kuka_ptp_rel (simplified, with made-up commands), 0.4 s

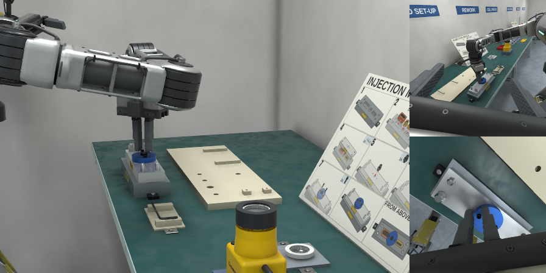R joints 77 19 -83 103 -102 95 45, 386 -20 79, 0 0 -100, 61 -79 0, 15. L joints -13 38 60 128 -41 90 -58, 253 288 318, 34 -94 -7, -89 -29 -35, 110. Torso joints 377. Base. Camera -229 -1406 471, 48 85 -24, 87 -49 0

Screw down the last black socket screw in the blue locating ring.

R: PTP_REL {A1 2.42, A2 0.00, A3 -2.88, A4 0.94, A5 1.68, A6 -2.15, A7 -49.00}
